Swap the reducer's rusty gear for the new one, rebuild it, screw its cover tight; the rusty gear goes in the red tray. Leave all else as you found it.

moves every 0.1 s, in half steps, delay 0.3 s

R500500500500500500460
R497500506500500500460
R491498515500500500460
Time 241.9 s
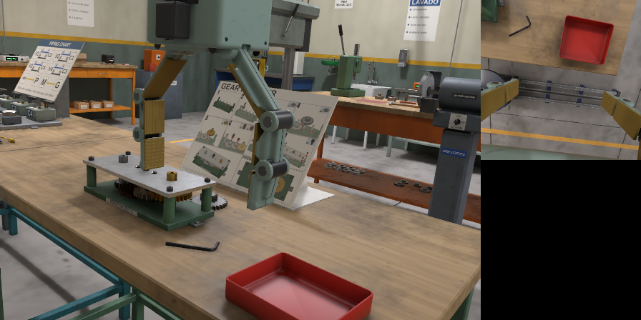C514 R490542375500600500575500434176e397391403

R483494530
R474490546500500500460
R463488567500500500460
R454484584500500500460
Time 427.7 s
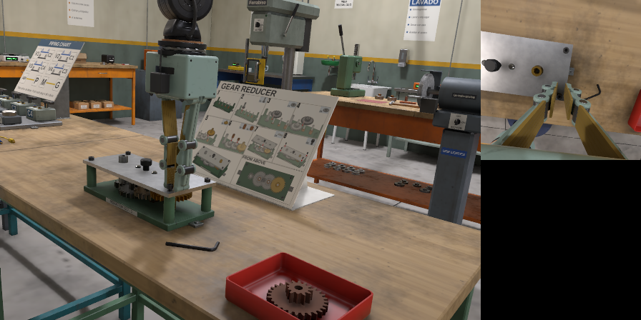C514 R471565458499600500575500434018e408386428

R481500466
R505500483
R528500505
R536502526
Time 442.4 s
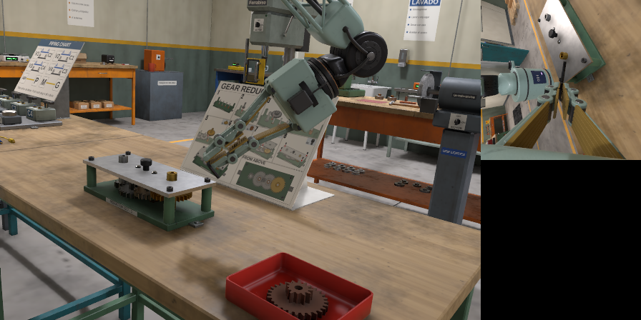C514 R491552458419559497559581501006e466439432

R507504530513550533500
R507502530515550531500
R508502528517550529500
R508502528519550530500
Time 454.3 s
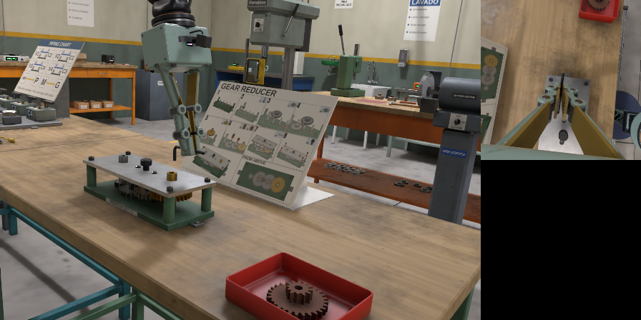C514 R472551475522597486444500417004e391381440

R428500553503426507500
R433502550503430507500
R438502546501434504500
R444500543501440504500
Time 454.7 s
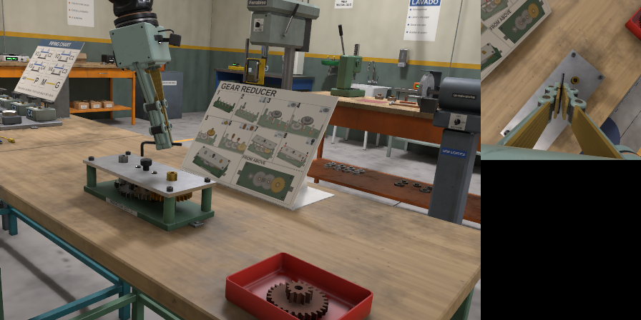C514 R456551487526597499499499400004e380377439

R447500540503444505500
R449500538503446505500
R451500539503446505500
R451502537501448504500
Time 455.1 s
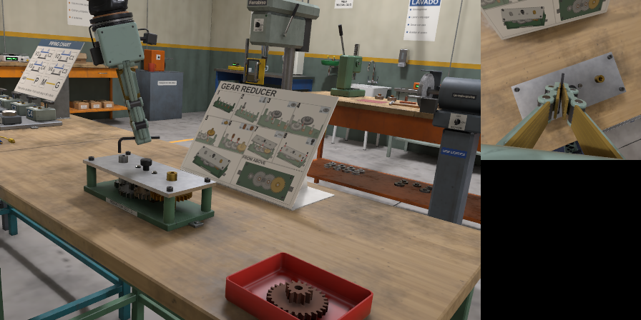C514 R443551497523597509546498411004e374375438

R451502537501450504500
R451500539501448504500
R451500539501448504500
R449500540501446504500
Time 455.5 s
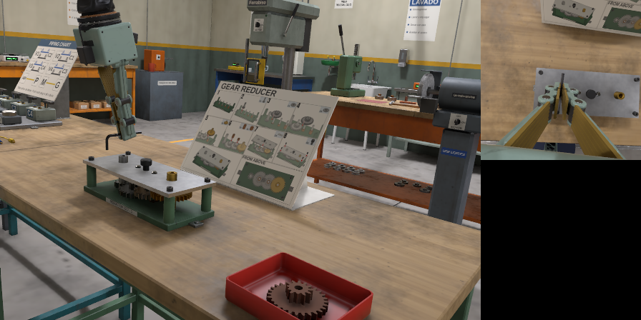C514 R432552505517597517577498436004e371374438

R449500540501446504500
R461504530503458505500
R474510520503472505500
R488520510504486503500
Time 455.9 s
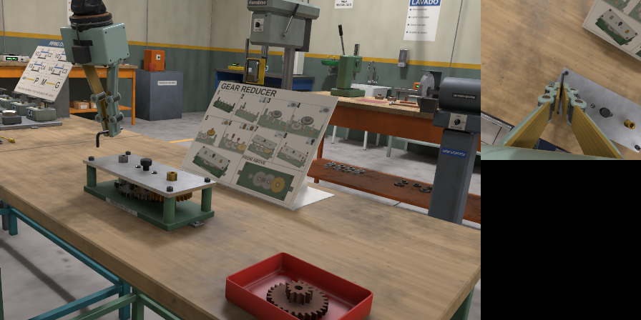C514 R421552514509597521596498472004e370375441

R497528504502496502500
R502520500
hold
hold
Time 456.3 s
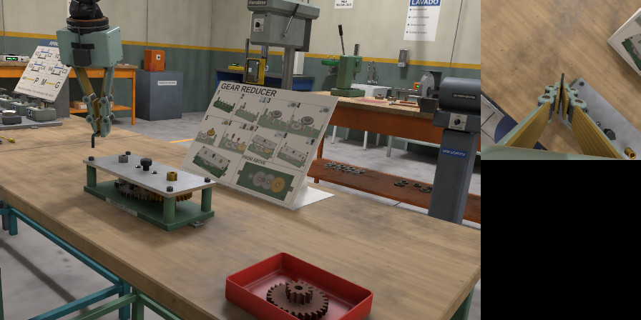C514 R416555517503597524599499490004e372376444

hold
R499502496
R499504492
R500504488498500500500
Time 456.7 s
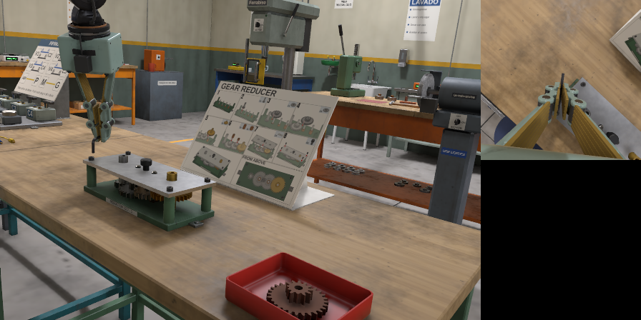C514 R416557517503597524599500490004e373377445

R500504488
R499506492
R501508496
R500508500
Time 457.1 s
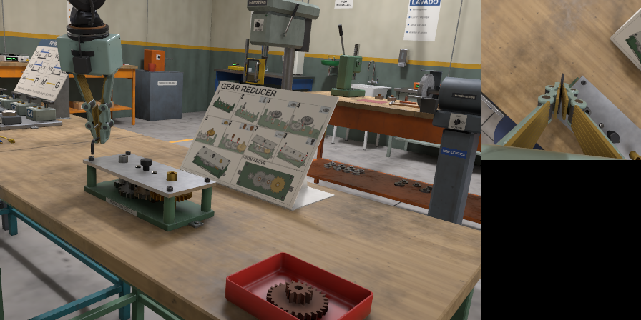C514 R416557515503597523600500490004e373377444

R500506500
hold
hold
R498502500
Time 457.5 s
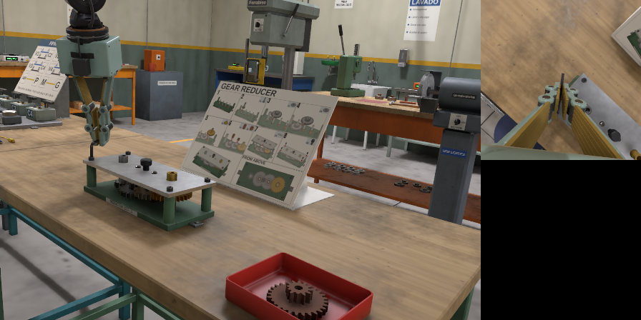C514 R416559515503597522599500490004e374377446

R498498500
R500496500
R500494500
R500496500502500500500
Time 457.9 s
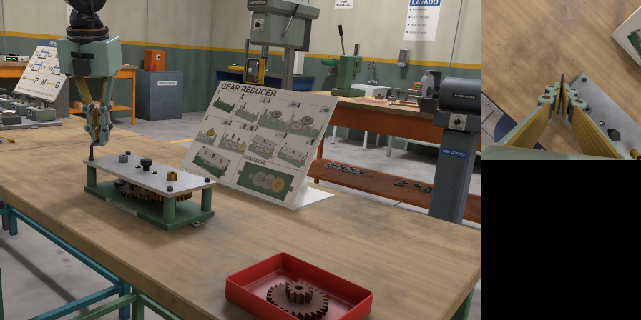C514 R416558515503597523599499490004e374377445

hold
R500504500
R500508500
R500508500
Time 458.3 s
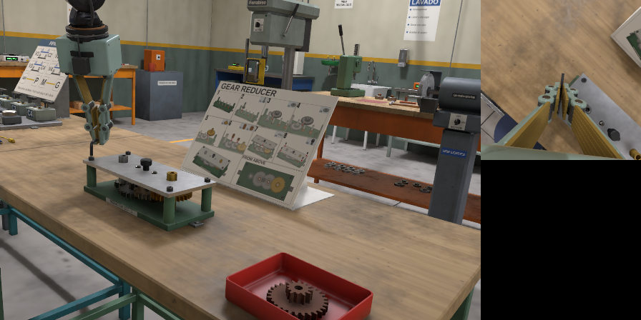C514 R416558515503597524599500490004e373377444

R500504500
R500502500
hold
hold
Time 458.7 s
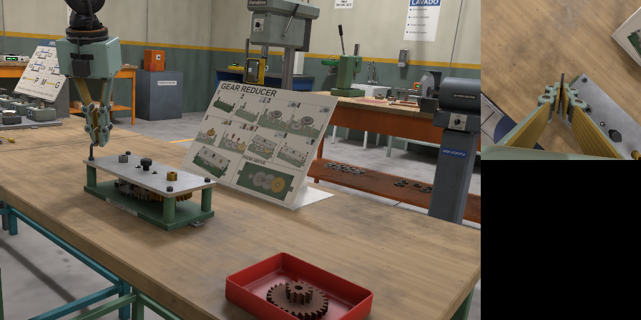C514 R416559515503597524599500490004e374377445

hold
R506500499500516500500
R514500498500532500500
R517500497500538500500
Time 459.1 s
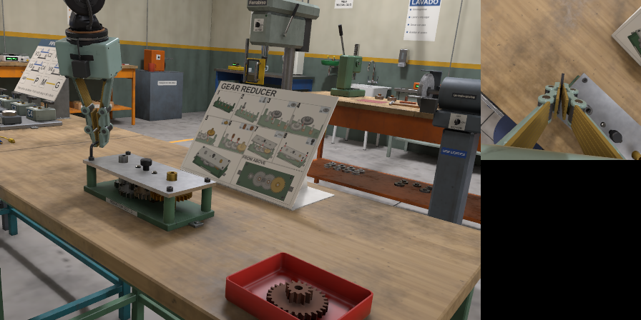C514 R416559515503597524599500490004e374377445

R517500495500540498500
R515500492502540498500
R515502492500540498500
R515502492500540500500
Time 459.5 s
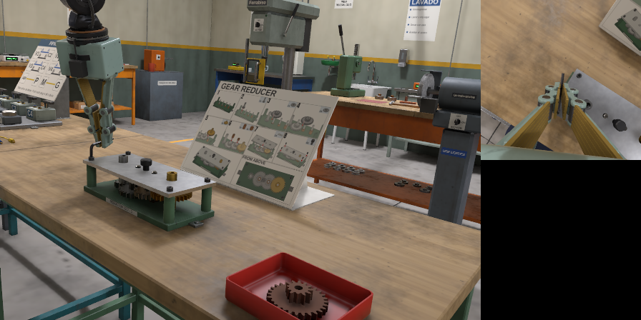C514 R419559514508597522593500464004e373377446

R514502490500540500500
R514500488502540500500
R514502488500540498500
R512502486500540498500
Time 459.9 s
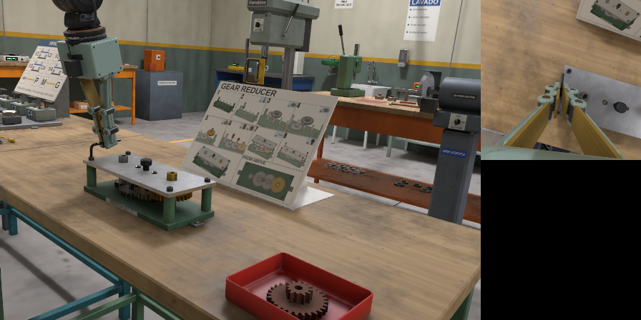C514 R422559512514597519580500440004e372377446

R512502486500542498500
R511502482500546500500
R511502480500548500500
R510502479500550500500
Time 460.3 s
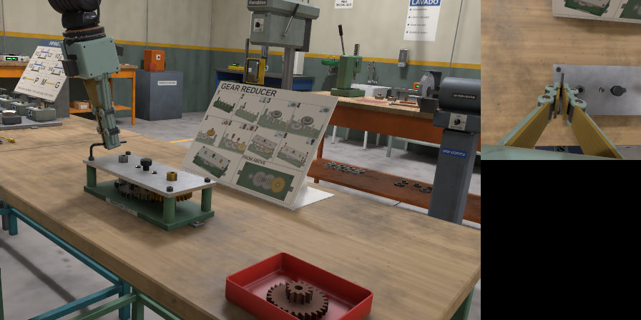C514 R424559510519597515561500421004e372377447

R508502475498556500500
R507502471498564500500
R505502468498568500500
R500502465498574500500
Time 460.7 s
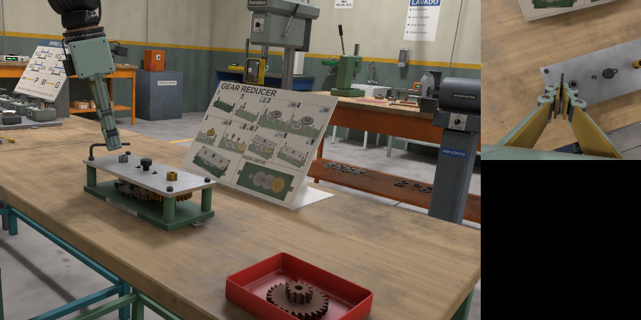C514 R426559506523597508532501405004e371377448

R496502463496576499500
R492502462496574501500
R489502466496570501500
R485502467496566501500
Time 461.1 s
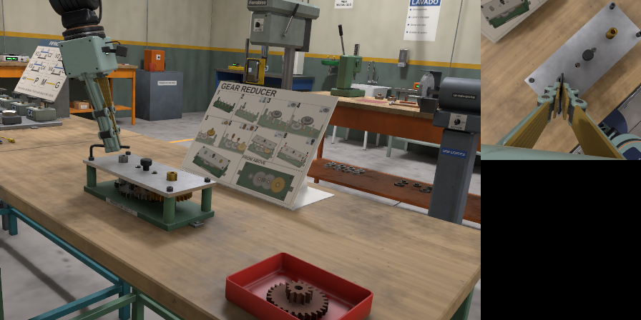C514 R427559501524597498484502401006e371378449

R483502469496560501500
R481502470495552503500
R482502475495542503500
hold
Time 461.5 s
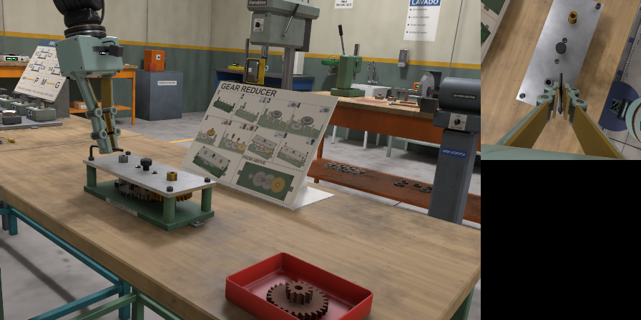C514 R425559497521597489444503417008e371379451

R488502484495514503500
hold
hold
R492502488496498501500
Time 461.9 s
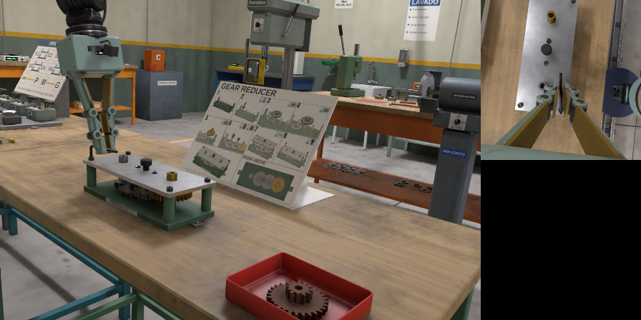C514 R425559495519597486433502426009e372379452

R493502491496488501500
R497502495495482503500
R502502502497478504500
R503500507497478504500
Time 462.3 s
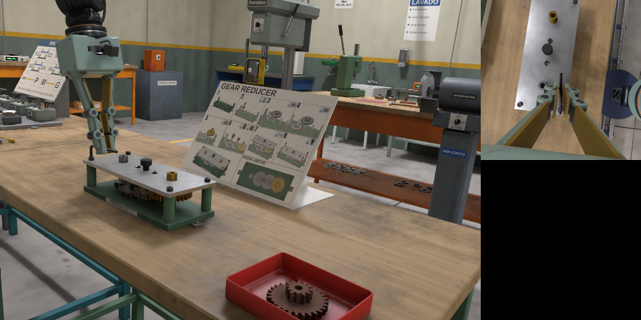C514 R425559495521597486438502422006e371379452

R503500507498480502500
R501500504500488500500
R500496500
R500488500
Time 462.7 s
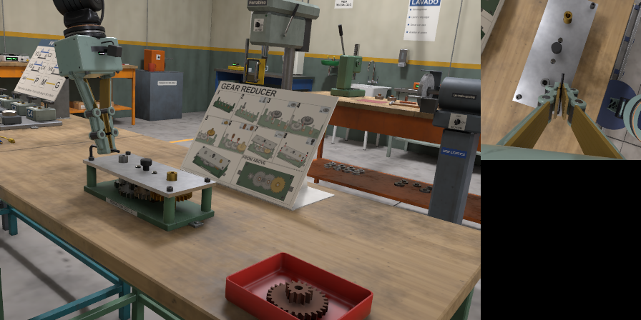C514 R425559496521597488452500412004e371379452

R500482500500500502500
R500478502498498502500
R499478504498494500500
R500486510500482500500
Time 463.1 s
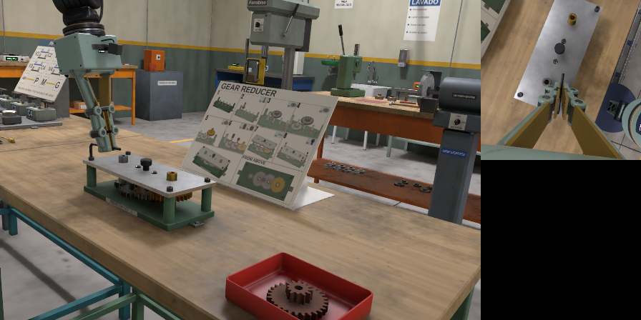C514 R425557496522597489454501411004e370378450

R501496518500466500500
R501500529500448500500
R500500536502436500500
R500500538502434500500
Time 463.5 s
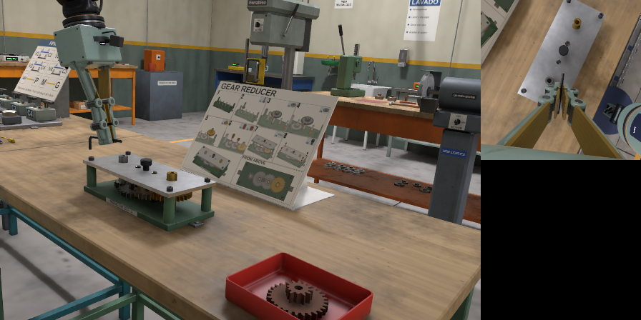C514 R425554499523597492468500405004e368376448

R500500538502434500500
R500500535502438500500
R501498531504444501500
R499500528504448501500
